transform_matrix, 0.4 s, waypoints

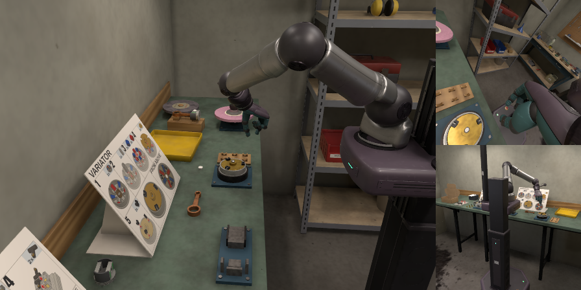R 417 -212 203, 5 -9 -99, -84 -55 1, 11, tips 15 28 124, 15 66 126, 6 43 74, -10 40 66, -22 39 60. Base. Camera 443 925 709, 8 -89 -44, -100 -9 0
matrix: 0.544 -0.837 0.050 0.417 -0.832 -0.547 -0.093 -0.212 0.105 0.009 -0.994 0.203; gripper: 0.011; thumb: 0.015 0.028 0.124; index: 0.015 0.066 0.126; middle: 0.006 0.043 0.074; ring: -0.010 0.040 0.066; little: -0.022 0.039 0.060
base: 0.000 0.000 0.000

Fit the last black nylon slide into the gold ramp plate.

done
